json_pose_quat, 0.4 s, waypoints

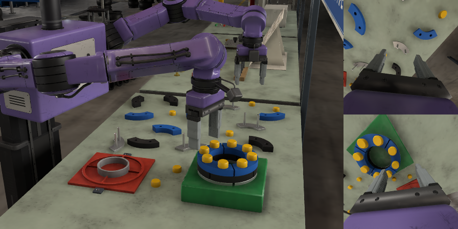R 624 -119 165, 0 0 -100, -16 -99 0, 76. L 560 395 165, -1 0 -100, 86 51 -1, 76. Base. Camera 1011 -991 595, -45 82 -36, 88 48 0
{"right": {"position": [0.624, -0.119, 0.165], "rotation": [0.000, -0.997, 0.082, -0.001], "gripper": 0.076}, "left": {"position": [0.560, 0.395, 0.165], "rotation": [0.002, -0.497, -0.868, 0.002], "gripper": 0.076}, "base": [0.000, 0.000, 0.000]}

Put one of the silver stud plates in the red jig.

{"left": {"position": [0.582, 0.374, 0.073], "rotation": [-0.003, -0.670, -0.743, 0.002]}}
